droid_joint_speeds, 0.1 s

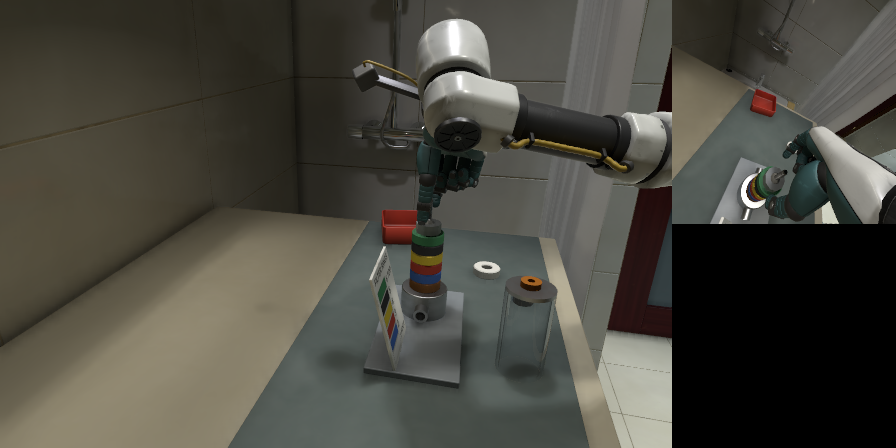R joints 52 -5 50 -41 -112 109, 576 -294 184, 11 -5 -99, -43 -90 0, 37, tips 15 11 125, 15 82 126, 6 43 74, -10 40 66, -21 39 60. Torso joints 448. Base. Camera 718 346 410, -2 -93 -37, -100 2 -1

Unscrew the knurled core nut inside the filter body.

[0.05, -0.02, -0.27, 0.00, 0.02, 0.37, 0.67, 0.000, -0.043, 0.001, 0.000, 0.029, 0.000, 0.000, 0.000, 0.000, 0.000, 0.000, 0.000, 0.000, 0.000, 0.000, 0.000, 0.000, 0.000, 0.00]
